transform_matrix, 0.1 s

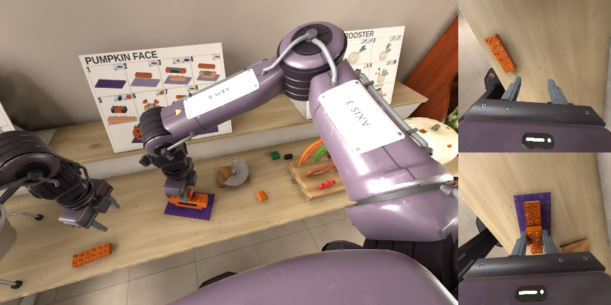R 431 10 87, 0 0 -100, 88 -47 0, 30. L 431 236 89, 0 0 -100, 88 -47 1, 56. Base. Camera 129 -25 607, 61 -22 -76, -34 -94 0
right matrix: 0.472 0.881 -0.002 0.431 0.881 -0.472 -0.002 0.010 -0.003 -0.001 -1.000 0.087; gripper: 0.030
left matrix: 0.471 0.882 0.004 0.431 0.882 -0.471 -0.004 0.236 -0.002 0.005 -1.000 0.089; gripper: 0.056
base: 0.000 0.000 0.000

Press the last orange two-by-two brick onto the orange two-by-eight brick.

right matrix: 0.472 0.881 -0.001 0.430 0.881 -0.472 -0.002 0.010 -0.003 0.000 -1.000 0.083; gripper: 0.000
